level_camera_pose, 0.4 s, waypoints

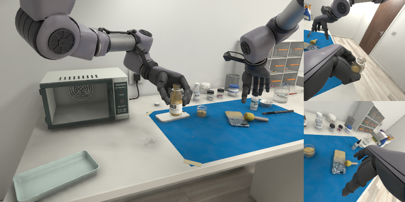R 354 235 703, 0 100 0, 59 0 80, 96, tips 15 -12 123, 26 105 124, 5 106 125, -16 106 122, -40 102 103. L 67 190 531, 9 53 -84, -99 0 -10, 28, tips 15 -25 124, 22 -68 125, 5 -69 125, -12 -42 56, -28 -39 51. Base. Camera 373, 0 34 94, 100 0 0
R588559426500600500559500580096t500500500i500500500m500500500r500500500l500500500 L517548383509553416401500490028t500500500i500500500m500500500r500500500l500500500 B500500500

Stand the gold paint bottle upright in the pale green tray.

L517548383509553416401500490014t501487497i499507498m500506498 B432529457
